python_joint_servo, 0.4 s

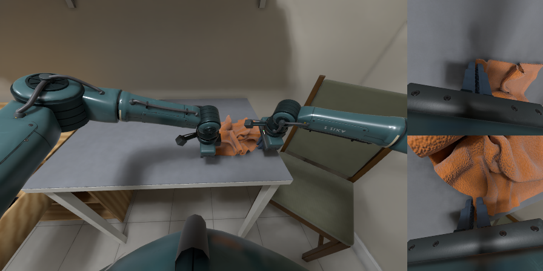R joints 86 55 -96 105 -111 70 -35, 515 -258 188, 34 -1 -94, 94 0 34, 8. L joints 97 7 -110 90 78 -69 -4, 490 -35 189, 33 -1 -95, 95 -2 33, 3. Torso joints 297. Base. Head -3 41. Camera 112 -4 605, 75 -4 -66, -5 -100 0
right.servo_j([1.496, 0.964, -1.668, 1.839, -1.939, 1.229, -0.614])
right.gripper.move(0.008)
left.servo_j([1.701, 0.115, -1.913, 1.570, 1.360, -1.200, -0.062])
left.gripper.move(0.003)
torso.move(0.297)
base.move(0.000, 0.000, 0.000)
head.move(-0.052, 0.722)

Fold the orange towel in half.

right.servo_j([1.511, 0.973, -1.658, 1.855, -1.927, 1.248, -0.613])
left.servo_j([1.716, 0.125, -1.902, 1.584, 1.373, -1.216, -0.065])
left.gripper.move(0.002)
